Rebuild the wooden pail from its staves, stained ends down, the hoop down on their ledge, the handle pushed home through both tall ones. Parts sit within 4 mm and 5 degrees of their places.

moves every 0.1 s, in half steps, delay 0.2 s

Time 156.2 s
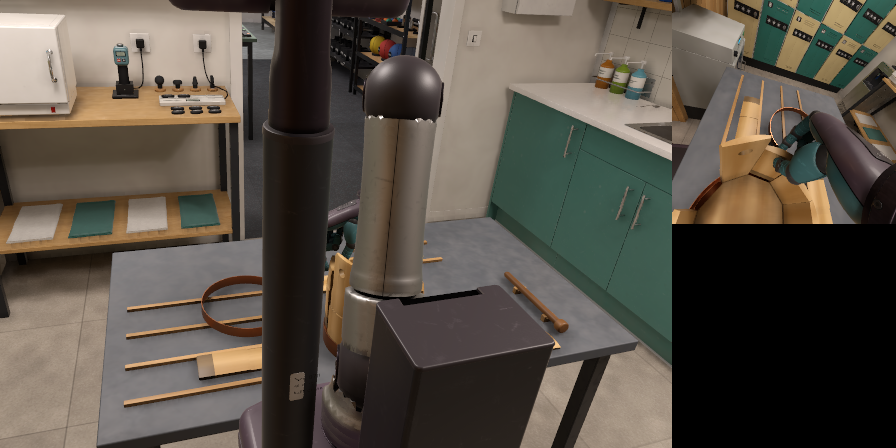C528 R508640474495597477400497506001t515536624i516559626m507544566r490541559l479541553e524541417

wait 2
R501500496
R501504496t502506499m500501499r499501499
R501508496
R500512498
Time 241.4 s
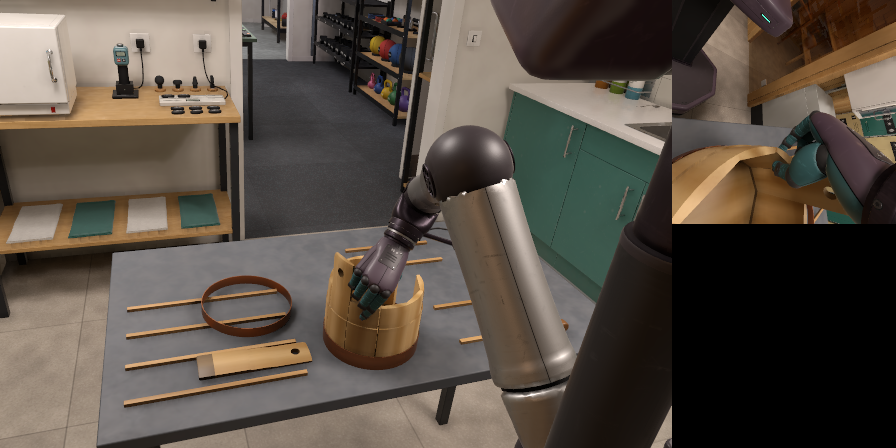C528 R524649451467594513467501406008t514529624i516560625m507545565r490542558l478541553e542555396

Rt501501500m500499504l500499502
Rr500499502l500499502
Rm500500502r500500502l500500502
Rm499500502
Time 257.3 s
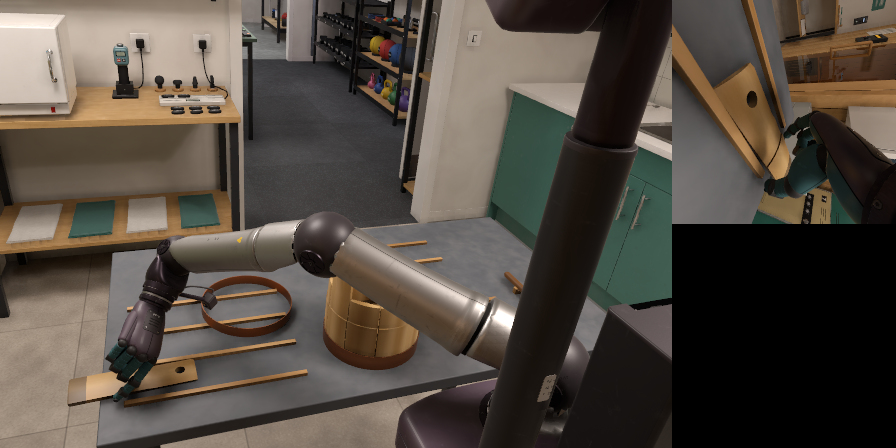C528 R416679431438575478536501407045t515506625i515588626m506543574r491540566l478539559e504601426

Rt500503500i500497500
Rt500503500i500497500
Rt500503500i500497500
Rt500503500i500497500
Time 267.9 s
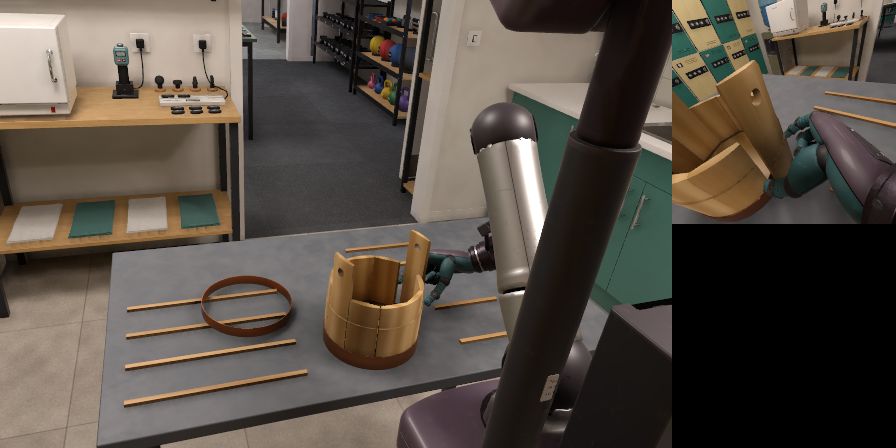C528 R554662490438565456441498581049t516503625i515590626m506544571r490541561l478540555e570562452

Rm500500501l500500502
Rr500500502
Rr500500502
Rr500500502
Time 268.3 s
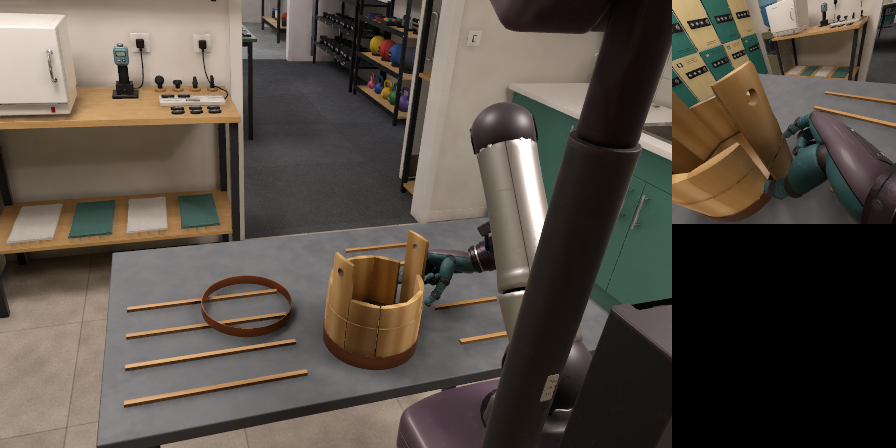C528 R554662490438565456441498581049t515503625i515590626m506544574r490541563l478540558e570562452

Rr500499502l501499501
hold
Rl501499501
R500488498
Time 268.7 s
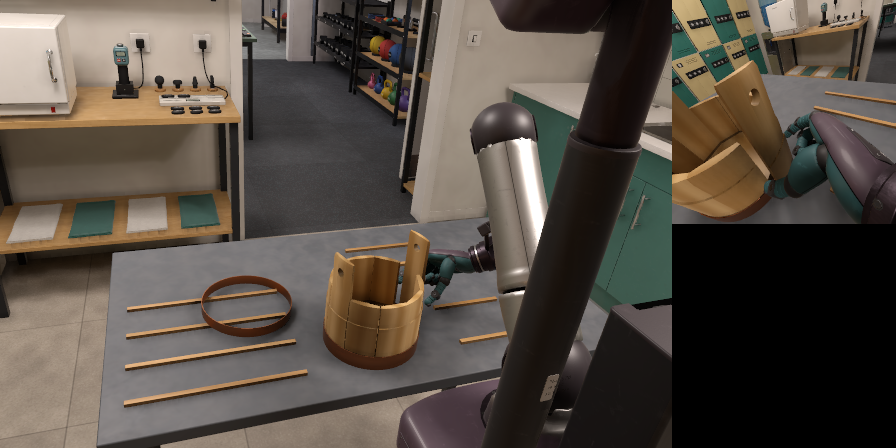C528 R554662490438565456441498581049t515503625i515590626m506544574r490541565l478540559e570562452

R500462498
R500430498
R499398496
R497386495502498500500
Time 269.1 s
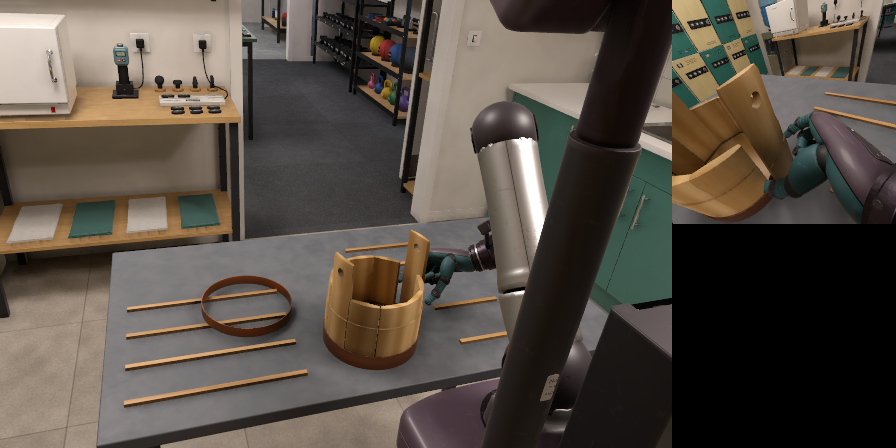C528 R554659490438565456441498581049t515503625i515590626m506544574r490540566l479539560e569559449

R495394495508492500500
R495416495515484498500
R495446495524476496500
R497468497528470495500
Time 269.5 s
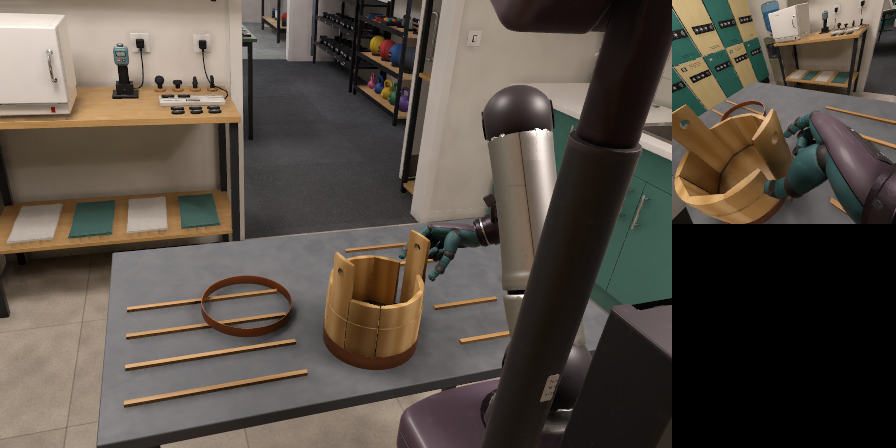C528 R553642490439566457439496579049t515503625i515590626m506544574r490540566l479539560e570550437

R497482497533466494500
R497488497533466494500
R497488497534466494500
R497488495534466494500
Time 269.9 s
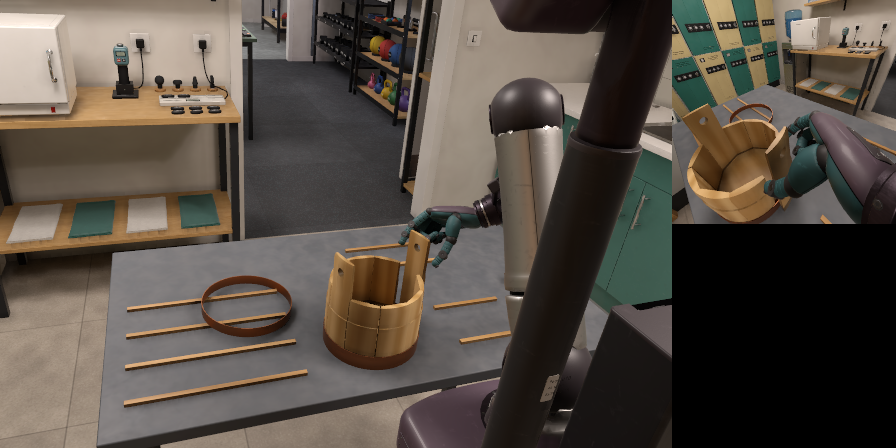C528 R553637490448575459427486567049t515503625i515590626m506544574r490540566l479539560e570548434

R499488496534466494500
R499490496533466494500
R497490495533466494500
R497490495533466494500
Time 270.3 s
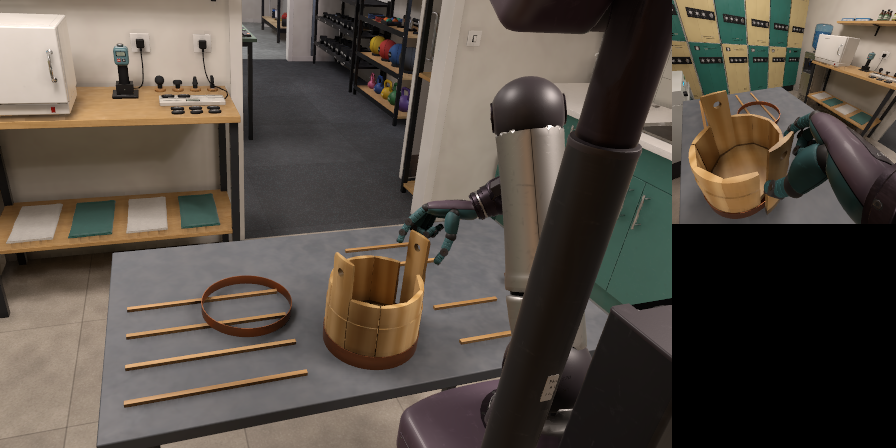C528 R553636489457583464416478550049t515503625i515590626m506544574r490540566l479539560e570548433

R497490495534466494500
R500490494534466494500
R500490494534466494500
R500490494533466494500t500508500i500492500
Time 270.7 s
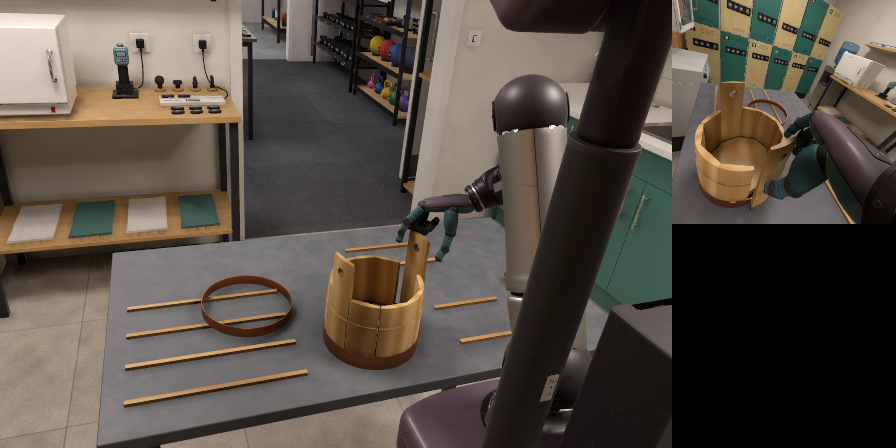C528 R553635489467591475407474526049t515503625i515590626m506544574r490540566l479539560e570546431

R499490496533466494500t500510500i500490500
R499490496533466494500t500510500i500490500
R500490494534466494500t500509500i500489500
R498492493534466494500t500509500i500488500
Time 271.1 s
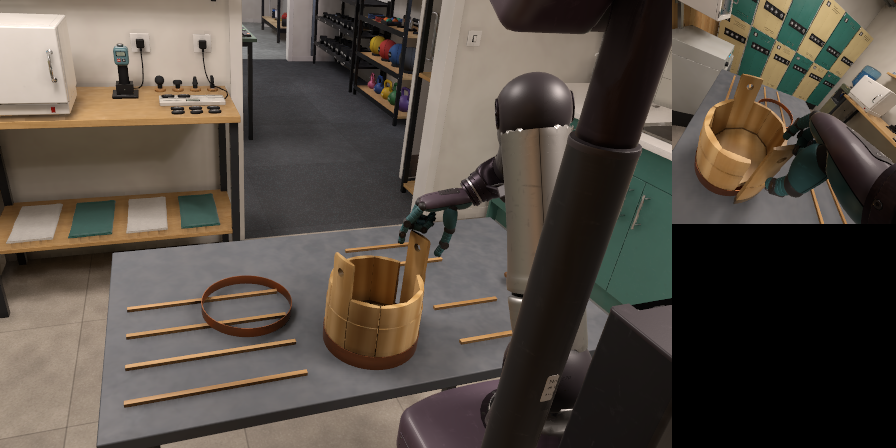C528 R553633489474596487403475502037t515510625i515582626m506544574r490540566l479539560e570545428

R498492493534466494500t500508500i500494500
R500492494533466492500i500497500
R501492494533466492500t500502499i500494499m500500499r500501499l500500499
R501490494533466494500t500502500i499497500m500500501r500501500l500499500
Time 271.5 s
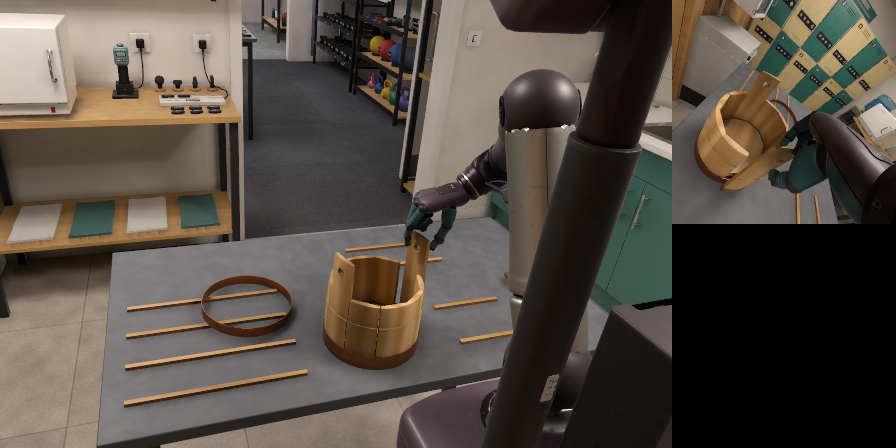C528 R552632489479598502404480479022t515520625i515572626m506544574r490540566l479539560e570543424

R500492492533466494500t500503499i500496499m499500500l500500499
R500492494534466494500t500502500i500501500m500500501r500500501l500500501
R501492494534466494500t500502500
R501494494530470495500
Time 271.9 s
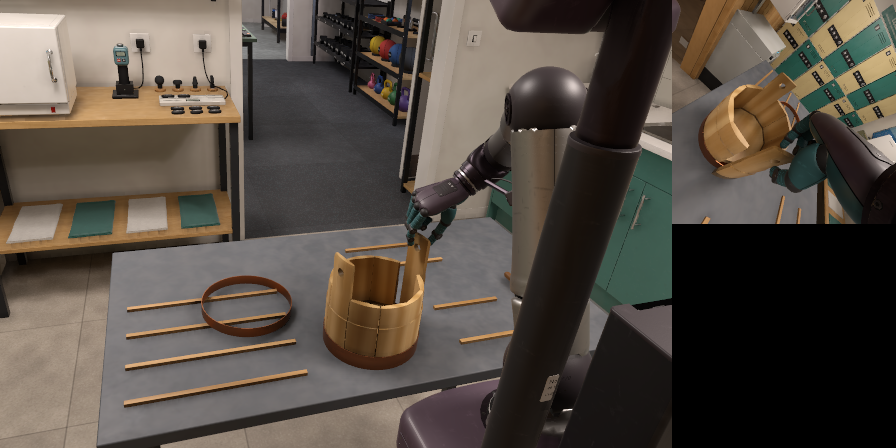C528 R552631489481597516410489458017t515524624i515567625m506544574r490541566l479539559e571541419

Rt500501500
R501498496509490498500
hold
hold
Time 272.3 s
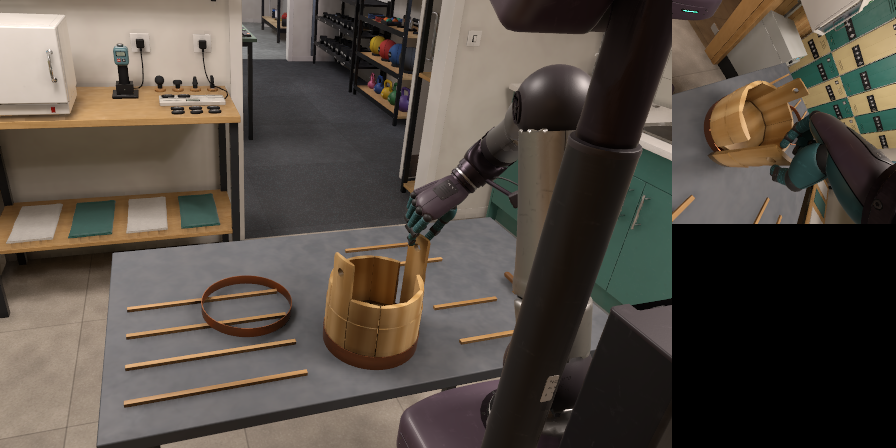C528 R552630489480594528417499444016t515525624i515569625m506544574r490540566l479539560e571540416

hold
Rt500505500i500495500
hold
Ri500495500
Rt500504500i500495500
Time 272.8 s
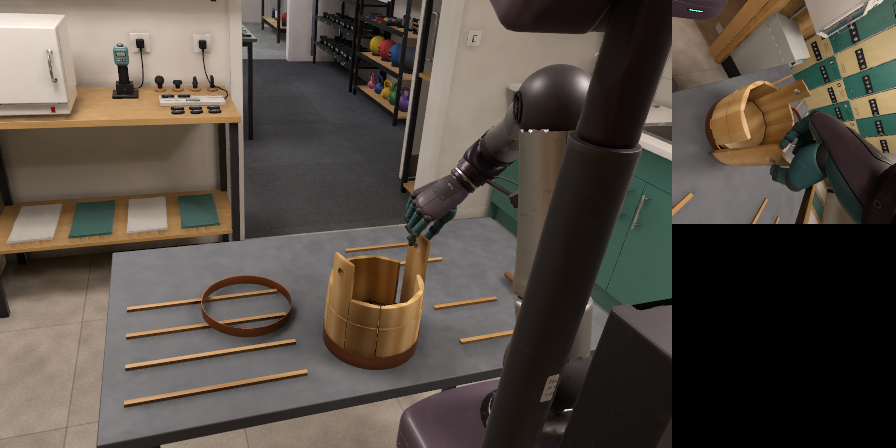C528 R552630489480594528418500443015t515526624i515568625m506544574r490540566l479539560e571540416

Rt500504500i500495500
Ri500495500
Rt500504500i501495500
Rt500504500i501495500
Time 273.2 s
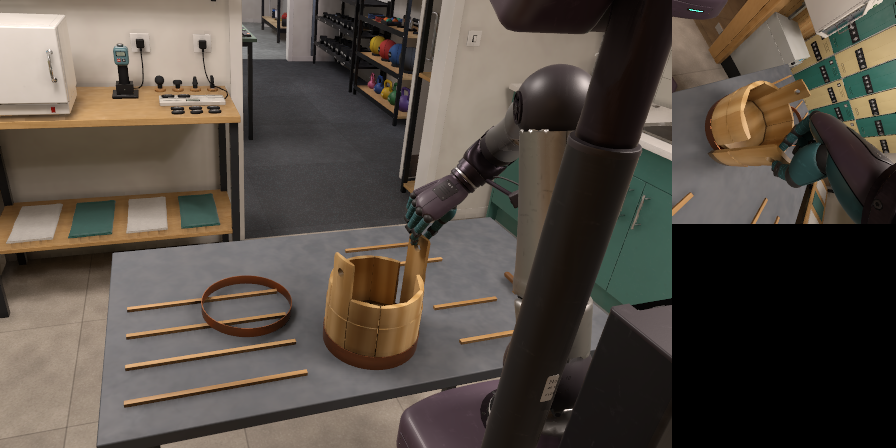C528 R552630489480594528418500443005t515532624i516560626m506544574r490540566l479539560e571540416

Rt500504500i501494500
Rt500502499i500497499l500500499
Rt500506498i501493497m500500497r500500497l500500498
Rl501500497
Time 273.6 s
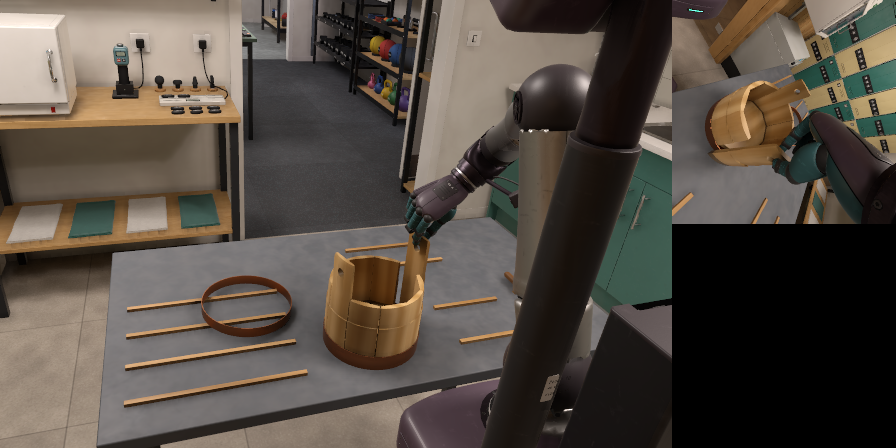C528 R552630489480594528418499443001t515534625i516557627m506544574r490540566l479539560e571540416

Rt500509498i501492498m500500497
Ri501493498m500500497r500500497l501501497
Rt501508498m500500497
Rm500500497r499500497l500500498
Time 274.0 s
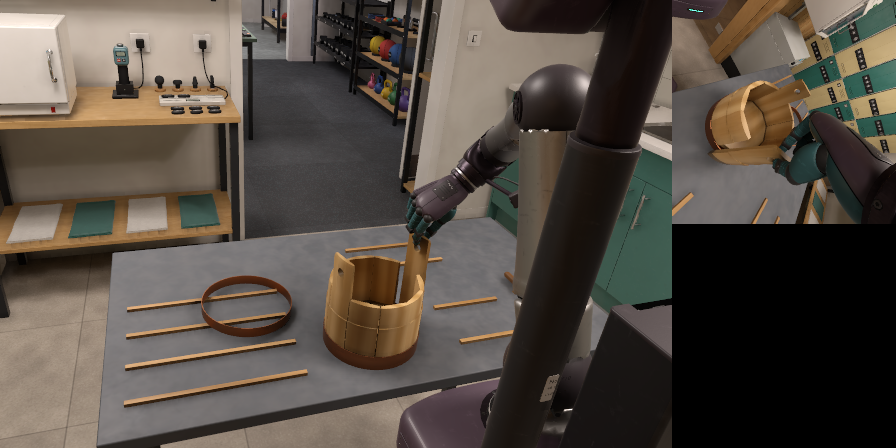C528 R552630489480594528418499443000t515535624i516556626m506544571r491540563l479539557e571540416

Rm500500497r499500497l500500498
hold
R502498499m500500497r500501498l500501499
R502488499500502500500
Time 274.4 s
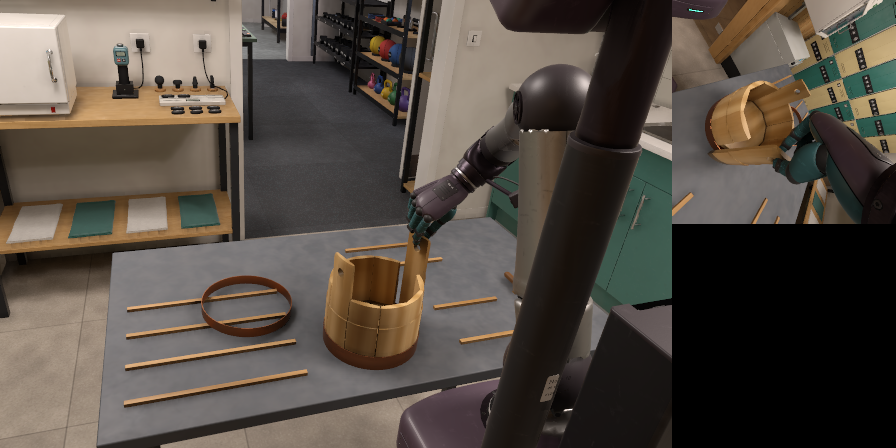C528 R552630489480594528418499443000t515535625i516556626m507544567r490540559l479540554e571540416

R503474497
R503462497502504500500
R501458496502504500500
R501456496502506500500
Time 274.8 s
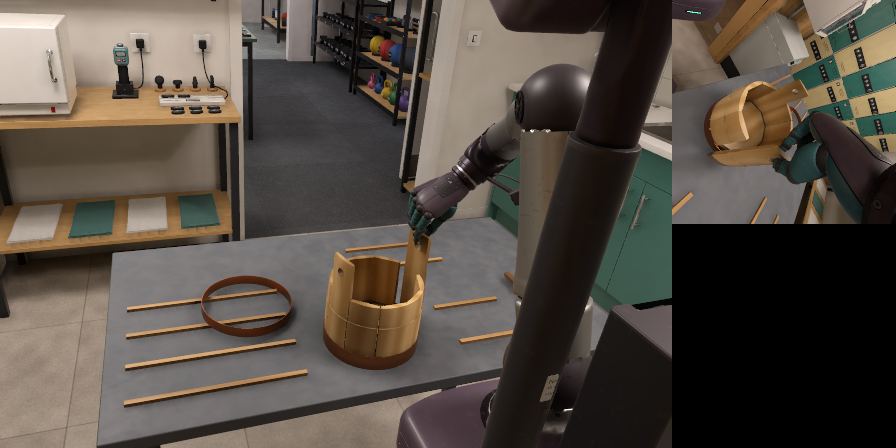C528 R552627489480594528417500444000t515535625i516556626m507544565r490541559l478541553e572540414

R501456496502506500500
R496464491
R489476487
R487488486
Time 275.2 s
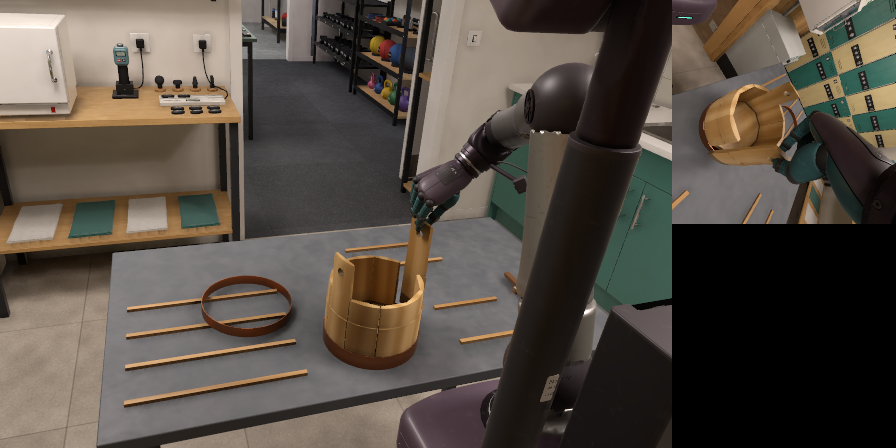C528 R552620488481594530416500446000t515535625i516556626m507544565r490541559l478541553e573538410

hold
hold
R500498498
hold
